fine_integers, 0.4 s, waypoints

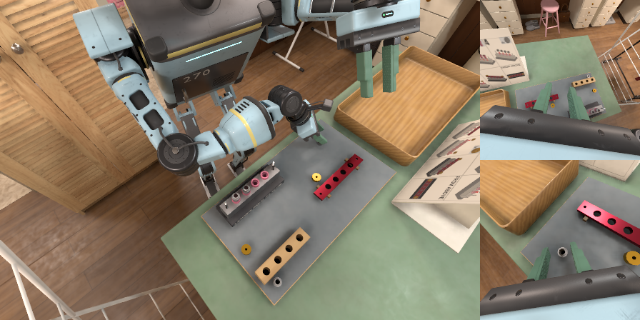R 439 225 61, 28 58 -76, 90 -43 0, 40. L 574 144 399, 63 -13 -77, -21 -98 -1, 31. Base. Camera 761 -201 702, -48 20 -85, 46 89 -5
43933,22462,6149,-22436,-14110,-8205,3976,57434,14423,39872,28774,-3108,10431,3139,0,0,0

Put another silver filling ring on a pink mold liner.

44295,22886,3518,-22363,-14200,-8197,3976,57441,14419,39874,28773,-3110,10432,3139,1,1,-1
